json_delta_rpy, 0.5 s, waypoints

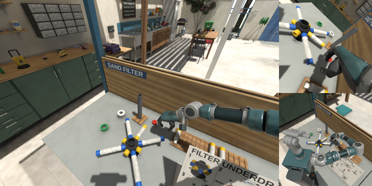R 511 -226 116, 0 0 -100, 63 77 0, 30, tips 15 25 124, 24 70 125, 7 69 126, -10 40 66, -22 39 59. Base. Camera 139 -18 684, 79 -11 -61, -14 -99 0

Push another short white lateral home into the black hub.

{"arm": {"position": {"x": -13.1, "y": -91.4, "z": -41.9}, "rotation": {"roll": 0.2, "pitch": 0.3, "yaw": 0.6}, "thumb": {"thumb_x": -0.4, "thumb_y": 0.4, "thumb_z": 0.0}, "index": {"index_x": 0.0, "index_y": -0.6, "index_z": 0.0}, "middle": {"middle_x": 0.0, "middle_y": -0.8, "middle_z": -0.2}, "ring": {"ring_x": 0.0, "ring_y": -0.1, "ring_z": -0.3}, "little": {"little_x": 0.3, "little_y": 0.0, "little_z": -0.3}}, "base": {"forward": 0.0, "left": -0.1, "turn_left": 0.0}}
